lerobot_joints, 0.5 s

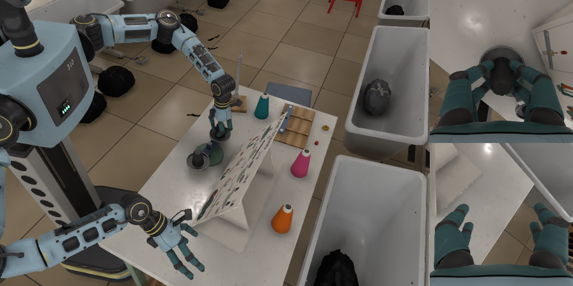R joints 42 64 -62 115 30 -62 120, 542 -286 131, 64 -7 -77, 34 -87 36, 106, tips 18 -61 131, 19 61 131, -19 61 131, -19 -61 131. L joints 85 42 -109 79 90 -67 166, 531 252 78, 0 0 -100, 63 -78 0, 24, tips 19 20 131, 19 -20 131, -19 -21 131, -19 21 131. Torso joints 678. Base. Camera 637 -592 942, -10 66 -74, 98 18 3
{"right_j1.pos": 42.0, "right_j2.pos": 64.3, "right_j3.pos": -62.1, "right_j4.pos": 114.5, "right_j5.pos": 30.0, "right_j6.pos": -61.5, "right_j7.pos": 120.0, "right_grip.pos": 95, "right_thumb_x.pos": 18.2, "right_thumb_y.pos": -60.8, "right_thumb_z.pos": 131.0, "right_index_x.pos": 18.6, "right_index_y.pos": 61.2, "right_index_z.pos": 131.1, "right_middle_x.pos": -18.6, "right_middle_y.pos": 61.3, "right_middle_z.pos": 131.0, "right_ring_x.pos": -18.6, "right_ring_y.pos": -61.1, "right_ring_z.pos": 131.4, "left_j1.pos": 84.7, "left_j2.pos": 42.4, "left_j3.pos": -108.7, "left_j4.pos": 79.2, "left_j5.pos": 90.3, "left_j6.pos": -67.3, "left_j7.pos": 166.3, "left_grip.pos": 22, "left_thumb_x.pos": 18.9, "left_thumb_y.pos": 20.4, "left_thumb_z.pos": 131.2, "left_index_x.pos": 18.6, "left_index_y.pos": -19.9, "left_index_z.pos": 131.2, "left_middle_x.pos": -18.6, "left_middle_y.pos": -20.9, "left_middle_z.pos": 130.8, "left_ring_x.pos": -18.6, "left_ring_y.pos": 21.1, "left_ring_z.pos": 130.8, "t1.pos": 677.8, "forward.pos": 0.0, "left.pos": 0.0, "turn_left.pos": 0.0}

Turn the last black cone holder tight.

{"right_j1.pos": 42.0, "right_j2.pos": 64.3, "right_j3.pos": -62.1, "right_j4.pos": 114.5, "right_j5.pos": 30.0, "right_j6.pos": -61.5, "right_j7.pos": 120.0, "right_grip.pos": 95, "right_thumb_x.pos": 18.1, "right_thumb_y.pos": -60.8, "right_thumb_z.pos": 131.0, "right_index_x.pos": 18.6, "right_index_y.pos": 61.4, "right_index_z.pos": 131.2, "right_middle_x.pos": -18.6, "right_middle_y.pos": 61.3, "right_middle_z.pos": 131.1, "right_ring_x.pos": -18.6, "right_ring_y.pos": -61.2, "right_ring_z.pos": 131.4, "left_j1.pos": 85.7, "left_j2.pos": 42.1, "left_j3.pos": -110.3, "left_j4.pos": 79.4, "left_j5.pos": 90.8, "left_j6.pos": -66.5, "left_j7.pos": 160.6, "left_grip.pos": 3, "left_thumb_x.pos": 19.0, "left_thumb_y.pos": 9.9, "left_thumb_z.pos": 128.0, "left_index_x.pos": 18.6, "left_index_y.pos": -5.8, "left_index_z.pos": 127.1, "left_middle_x.pos": -18.6, "left_middle_y.pos": -7.8, "left_middle_z.pos": 127.2, "left_ring_x.pos": -18.6, "left_ring_y.pos": 8.2, "left_ring_z.pos": 127.2, "t1.pos": 677.6, "forward.pos": 0.0, "left.pos": -0.1, "turn_left.pos": 0.0}
